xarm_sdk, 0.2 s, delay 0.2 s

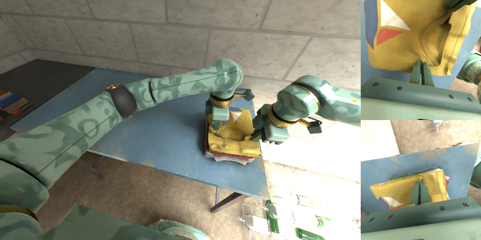R 478 -179 916, 13 5 -99, -99 -6 -14, 3. L 497 -42 918, 2 -10 -99, -100 -8 -1, 6. Base. Camera 171 19 1299, 64 16 -76, 24 -97 0
right.set_servo_cartesian([478.2, -178.8, 915.8, -172.1, 2.5, -86.0])
right.set_gripper_position(21)
left.set_servo_cartesian([497.0, -41.8, 917.6, -179.5, -6.0, -85.7])
left.set_gripper_position(43)
base.move(0.0, 0.0, 0.0)

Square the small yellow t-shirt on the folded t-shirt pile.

right.set_servo_cartesian([470.5, -179.4, 922.3, -172.1, 2.0, -86.0])
right.set_gripper_position(0)
left.set_servo_cartesian([481.4, -42.2, 925.2, -179.9, -5.7, -85.6])
left.set_gripper_position(56)
base.move(0.2, 0.0, 0.0)
